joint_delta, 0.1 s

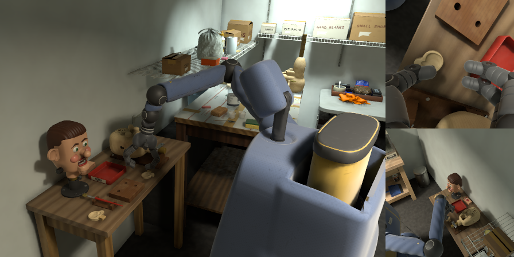R joints 112 33 -104 116 -69 10 130, 703 -41 51, 11 18 -98, 70 68 21, 45, tips 0 -35 161, 15 33 160, -15 33 160. Torso joints 460. Base. Camera -248 813 813, 55 -73 -41, -79 -61 3

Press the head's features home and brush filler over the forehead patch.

R512481485497484512590504t500498499i500502500m500502500 B500500500
